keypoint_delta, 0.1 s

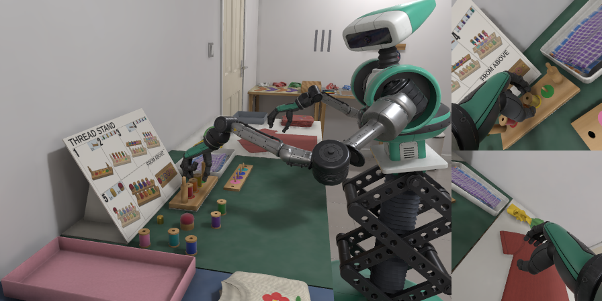R 241 383 1586, -26 96 7, -93 -27 26, 47, tips 14 16 124, 21 78 125, 4 78 125, -13 78 122, -28 80 110. L -91 438 1113, -3 100 1, 92 3 -39, 36, tips 15 -21 125, 23 -72 125, 7 -72 125, -10 -40 66, -21 -39 60. Base. Camera 496, 0 30 95, 100 -1 0

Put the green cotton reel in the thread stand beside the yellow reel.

R500500500t500500500i500500500r500501500l500500500 L501480499503501499495501503t500501500i500498500m499498500r500500499l500500500 B500500500
